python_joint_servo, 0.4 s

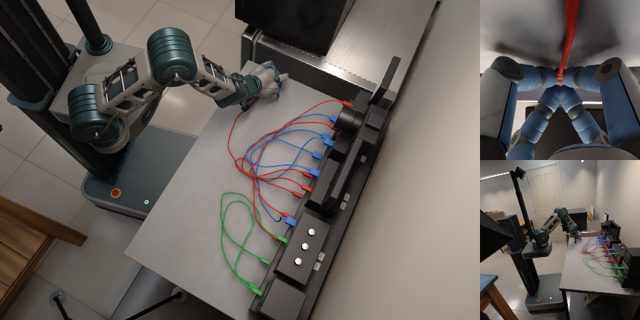R joints 64 -95 49 105 -27 -21 -75, 532 262 28, 37 72 -59, -44 69 57, 6, tips 0 -16 155, 16 0 156, 0 8 152, -8 0 152. Torso joints 559. Base. Camera 588 -470 1035, -9 37 -93, 96 27 2
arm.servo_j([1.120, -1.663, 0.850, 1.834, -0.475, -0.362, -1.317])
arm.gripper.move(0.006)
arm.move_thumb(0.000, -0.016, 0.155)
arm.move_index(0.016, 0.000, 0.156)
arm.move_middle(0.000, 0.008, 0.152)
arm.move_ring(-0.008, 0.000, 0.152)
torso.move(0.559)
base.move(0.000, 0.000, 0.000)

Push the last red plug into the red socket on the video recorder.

arm.servo_j([1.131, -1.670, 0.631, 1.896, -0.449, -0.224, -1.241])
arm.gripper.move(0.000)
arm.move_thumb(0.000, 0.013, 0.133)
arm.move_index(-0.027, 0.000, 0.117)
arm.move_middle(0.000, -0.025, 0.120)
arm.move_ring(0.025, 0.000, 0.120)
